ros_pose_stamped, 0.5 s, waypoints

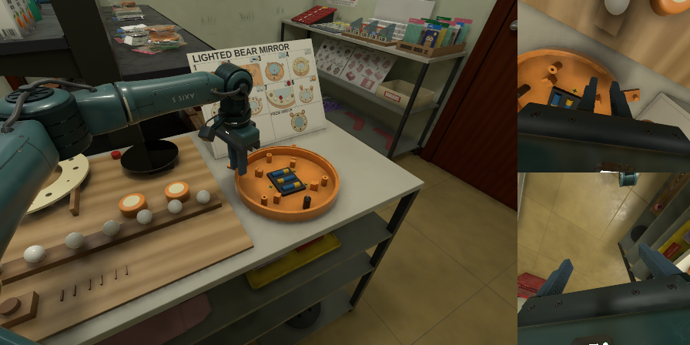R 341 -338 207, 0 0 -100, 0 100 0, 110. L 565 218 67, 0 0 -100, 54 84 0, 22. Base. Head 17 39. Camera 111 25 448, 74 23 -63, 30 -96 0
right_pose: {position: {x: 0.3415, y: -0.3380, z: 0.2074}, orientation: {x: 0.000, y: -1.000, z: 0.000, w: 0.001}}
right_gripper: {position: 0.1100}
left_pose: {position: {x: 0.5646, y: 0.2184, z: 0.0669}, orientation: {x: -0.282, y: -0.959, z: 0.001, w: 0.002}}
left_gripper: {position: 0.0221}
base: {forward: 0.0000, left: 0.0000, turn_left: 0.000}
head: {pan: 0.301, tilt: 0.682}

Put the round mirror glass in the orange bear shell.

right_pose: {position: {x: 0.3412, y: -0.3381, z: 0.2075}, orientation: {x: 0.000, y: -1.000, z: 0.000, w: 0.000}}
left_pose: {position: {x: 0.5645, y: 0.2183, z: 0.0671}, orientation: {x: -0.282, y: -0.959, z: 0.001, w: 0.002}}
base: {forward: 0.0296, left: -0.0382, turn_left: 0.304}
head: {pan: 0.299, tilt: 0.682}
